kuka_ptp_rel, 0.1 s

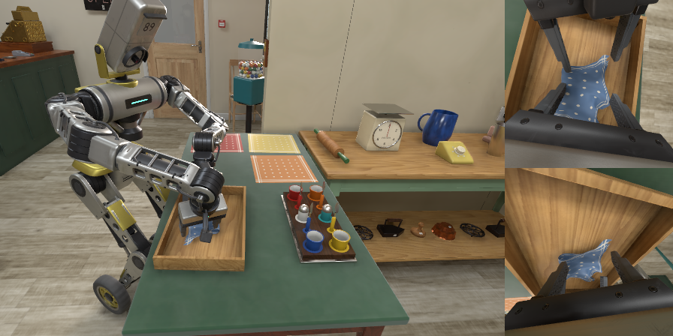R joints 93 26 -111 44 127 -94 -128, 530 -225 43, -35 27 -90, -61 -79 0, 79. L joints 66 -7 -66 69 56 -76 2, 494 -169 43, 21 -42 -88, -90 -44 0, 81. Torso joints 288. Base. Camera 907 -696 543, -38 80 -46, 89 45 4

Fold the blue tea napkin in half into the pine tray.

R: PTP_REL {A1 -0.09, A2 -0.16, A3 0.06, A4 -0.07, A5 -0.02, A6 0.07, A7 0.09}
R: GRIP(73.6)
L: PTP_REL {A1 0.02, A2 -0.47, A3 -0.12, A4 -0.31, A5 -0.94, A6 -0.22, A7 2.07}
L: GRIP(79.7)
